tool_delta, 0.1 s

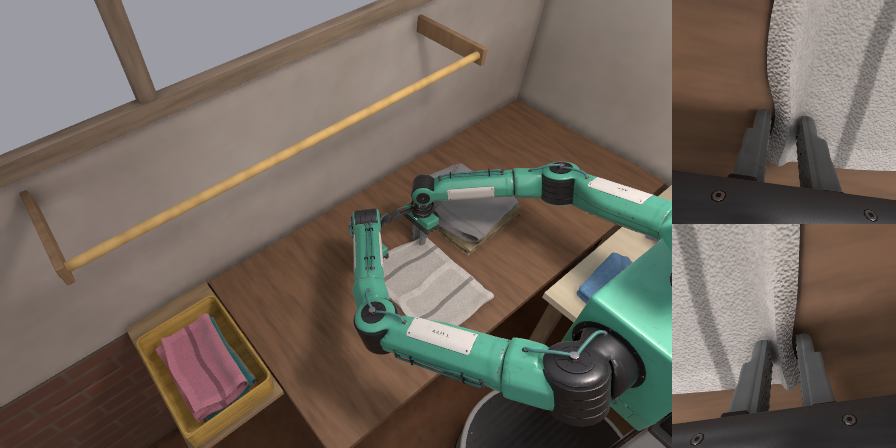R 223 1243 987, 1 99 -10, -57 9 82, 20. L 67 1243 881, 11 99 -4, 61 -10 -78, 21. Base. Camera 1258, -3 76 65, 100 4 0

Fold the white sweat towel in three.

R500496502501500500497 L500505502500500500497 B500500500
